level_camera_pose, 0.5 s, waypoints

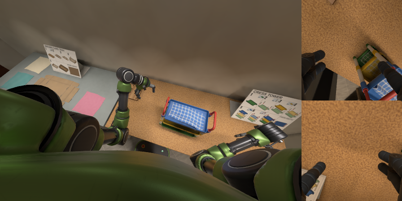R 635 713 98, 0 100 0, -99 0 -16, 92, tips 0 -55 145, 12 54 146, -12 54 147. L -32 605 371, 14 99 -1, 94 -13 31, 92, tips 0 55 146, 12 -54 147, -12 -54 147. Base. Camera 925, 0 89 46, 100 0 0
R659678275500600500401500484092t500500500i500500500m500500500 L492651343514599499594487531092t500500500i500500500m500500500 B500500500

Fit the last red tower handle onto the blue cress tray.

R659678275500600500401500484093 L479660349505600501580495560093t500501500
